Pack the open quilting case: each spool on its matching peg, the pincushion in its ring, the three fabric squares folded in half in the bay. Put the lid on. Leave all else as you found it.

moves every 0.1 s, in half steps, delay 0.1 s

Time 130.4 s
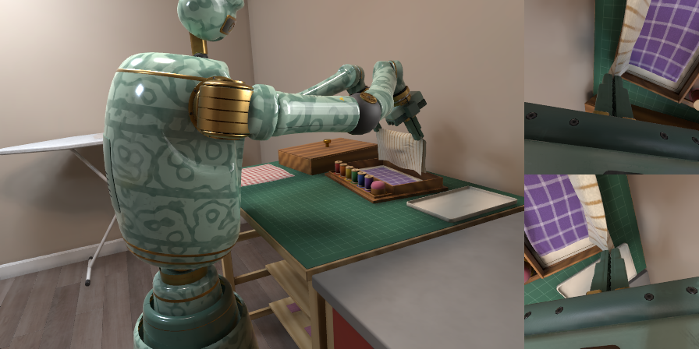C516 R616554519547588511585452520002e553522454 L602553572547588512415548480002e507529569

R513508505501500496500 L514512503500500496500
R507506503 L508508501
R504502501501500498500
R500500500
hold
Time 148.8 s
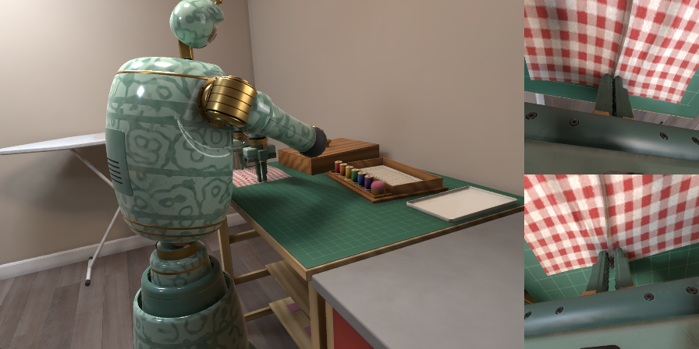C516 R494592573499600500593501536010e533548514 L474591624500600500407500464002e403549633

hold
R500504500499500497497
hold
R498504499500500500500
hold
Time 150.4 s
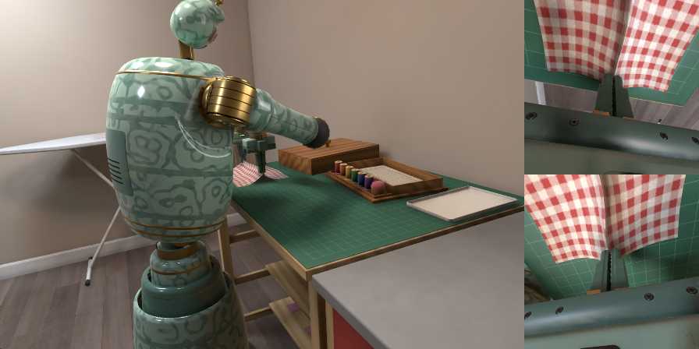C516 R494581573500600500593500536002e537538517 L474581624500600500407500464002e405541638

R504440501e509454510 L500438500
R506440502e509450510 L502438501
R507438503501498498500e510448508 L504438500501498498500
R513440505501494498500e508450507 L506440500501494498500
R517440507501492496500e507450505 L506442502501492496500
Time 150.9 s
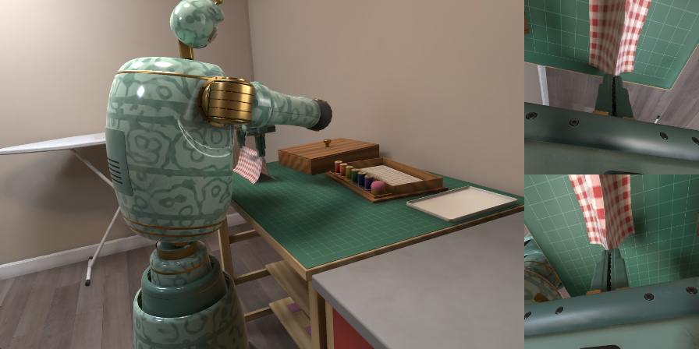C516 R495565574500600501593500537002e539525519 L475565624501600500407501463002e407530641

R519444507501494496500e506454502 L507444503501492496500
R519448507501494496500e506458502 L506448500501494496500
R519456507501494496500e504464501 L506454500501494498500e506462507
R517462507501494496500e502470501 L506462502501494498500e504464506
R513466505e500476500 L506466502501494498500e502470505
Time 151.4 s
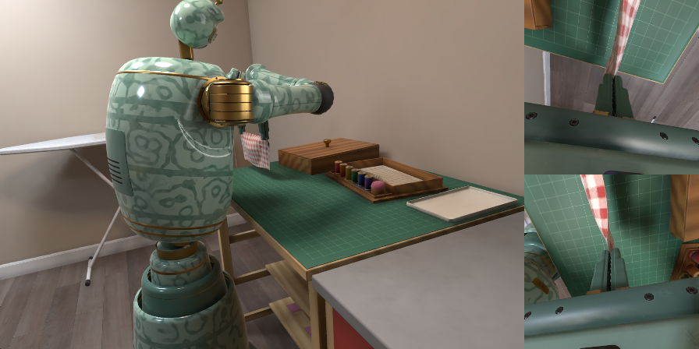C516 R500551576503600502590496543002e540514520 L476552625503600502410504457002e409520643

R510474502501496498500 L504474500501496498500e499478504
R508480501 L502480501501498498500e499480502
R504486501 L500486500501498498500e497486501
R502492501 L500490500
hold
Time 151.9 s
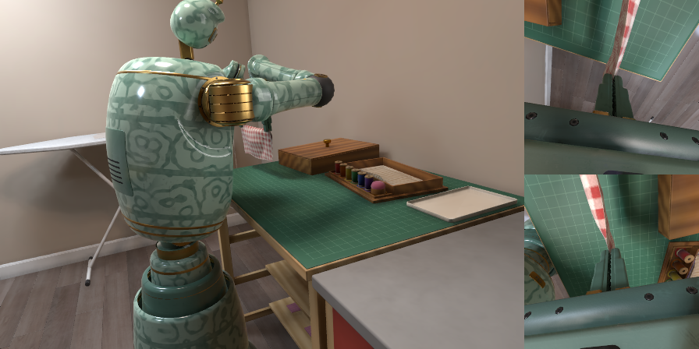C516 R502546576504600503589495545002e541511519 L477546625505600502411505455002e409516643

hold
hold
hold
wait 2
B500500498
B500498488
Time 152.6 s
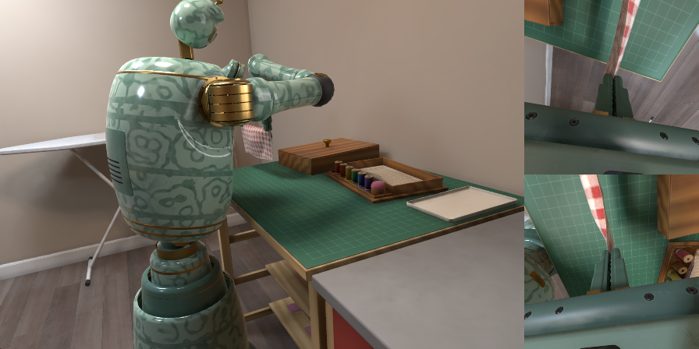C516 R502546576504600503589495545002e541511519 L477546625505600502411505455002e410516643

R498498499500498500500 B500496472
B500494456
B500492443
R501500498 B501490434
B501490430
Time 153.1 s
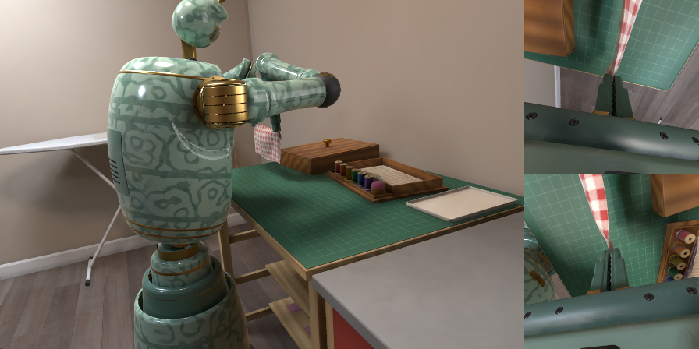C516 R514546563504600502594495532002e544511497 L496546615505600501406505468002e435516641

B500490433
B500491440
B500493452
B500496467
R499500502498502499500 B500498485
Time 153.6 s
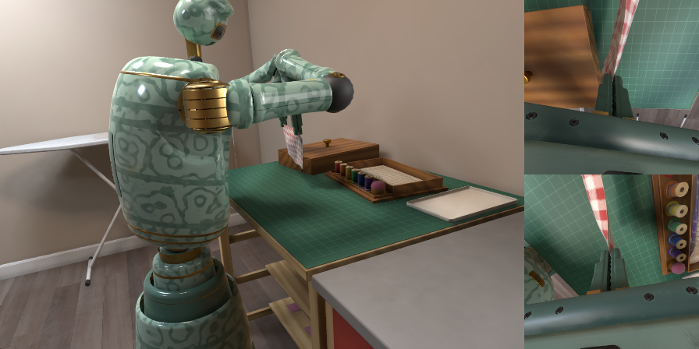C516 R528546539504600501599495512002e543511471 L521546593505600501401505488002e465516634

R497498501
hold
hold
hold
hold
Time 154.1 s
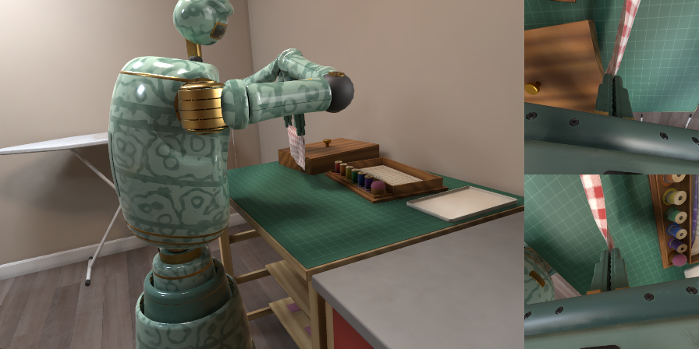C516 R528546537505600500599495510002e543511470 L522546592505600500401505490002e466516633

hold
hold
hold
hold
hold
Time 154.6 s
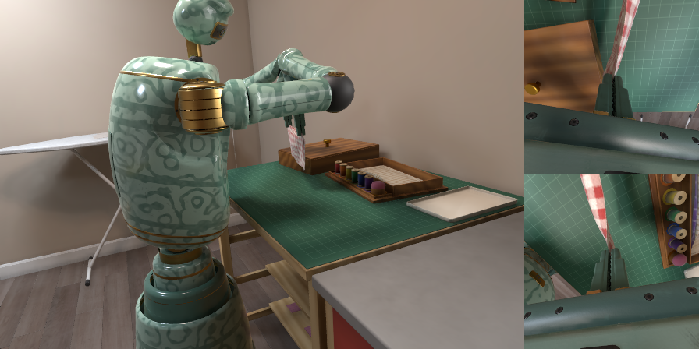C516 R528546537505600500599495510002e543511470 L522546592505600500401505490002e466516633

hold
hold
hold
hold
R504498495 L504498495
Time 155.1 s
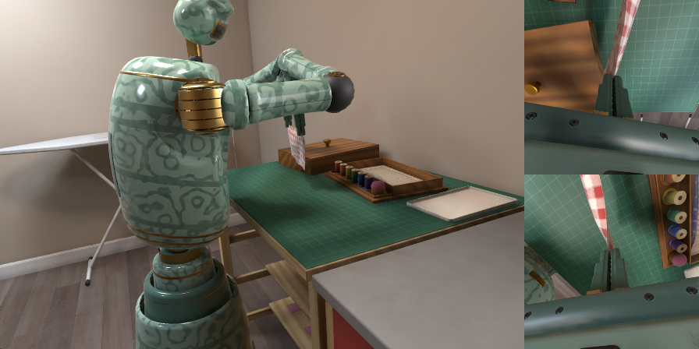C516 R528546537505600500599495510002e543511470 L522546592505600500401505490002e466516633

R513498490501498498500 L511498489501498498500
R522498483 L518496481
R526496478500498496500 L521496478501496496500
R532496474500496496500 L525496473500496494500
R538496470500494496500 L529496469500496494500
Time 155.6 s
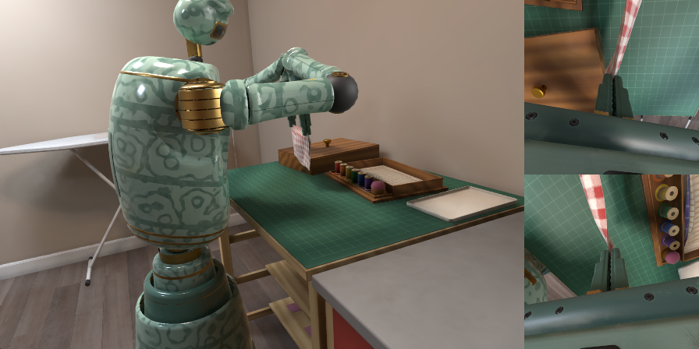C516 R534545533507600501599493512002e545511465 L527545587508600501401508487002e471516631

R546494464500494496500e511494455 L536494463500496494500
R553494458500494494500 L542494458500494494500
R556492455501494492500 L546492454500494494500
R556494455501494492500 L548492454501492492500
R560494457500494494500 L551494458501492492500
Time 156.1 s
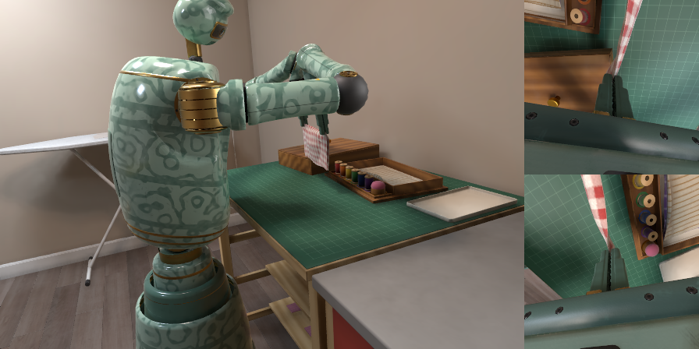C516 R548544522513599503598487518002e547511453 L539544576513599502403513482002e484514624

R563496460500494494500e504506457 L554494461501494492500
R568496469501494492500e503508465 L558496467502496490500e548510461
R572496474502496488500 L564496473503496486500e544518459
R575498484503498486500 L569500484503498486500
R576500493503500486500 L572500492503500486500
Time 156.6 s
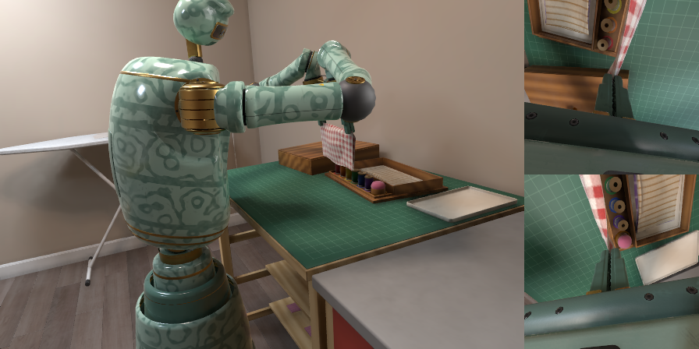C516 R566543514520598505595479522002e548515445 L555543568521598505405521478002e496517613

R575502499501500486500 L574502499504500484500
R574502503502500484500 L577502502504500484500
R574502503504500484500 L574502503504500484500
R574502503504500484500e493536523 L574502503504500484500
R574502503503500486500e492534527 L574502503504500484500
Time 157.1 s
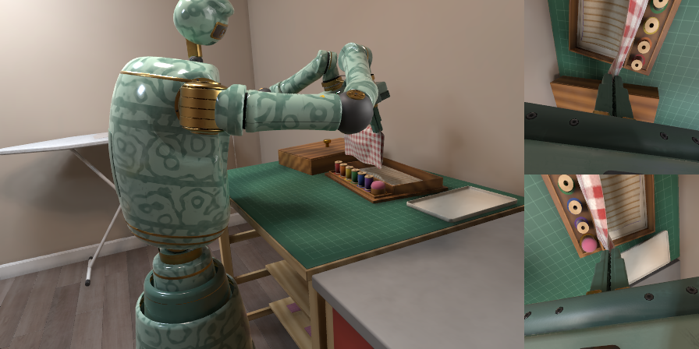C516 R587544514532595507592467521002e547522449 L575544568532594507408533479002e504522603

R576502504504500484500 L574502503504500484500
R575506506504500484500 L571506504503500482500
R572512507504500484500e492518525 L571512506503500482500
R564518508503500486500e493516523 L565520508503500486500
R554524510502500488500 L557524509504500491500
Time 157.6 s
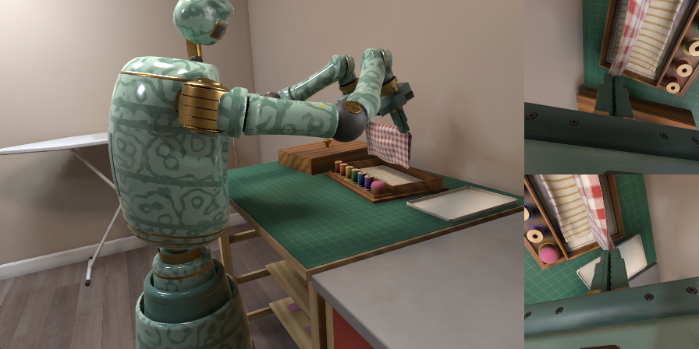C516 R606547515542590509588457520002e545527456 L593547569543590510413544479002e509525592

R543526510502500490500 L544526509504500491500
R535524509503500493500 L535524509501500492500
R526520510502500494500 L527522508500500494500
R520518508502500494500 L522518509502500494500
R515512506 L515514506
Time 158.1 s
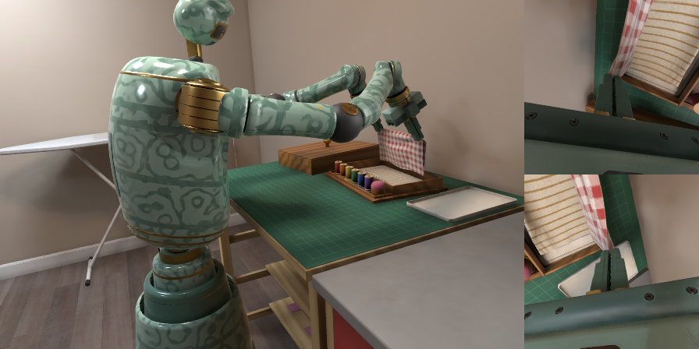C516 R615554517547587510585451519002e544528460 L603553571548587511415549480002e511526588

R509506504 L509508504
R504500501
L500498500
hold
hold
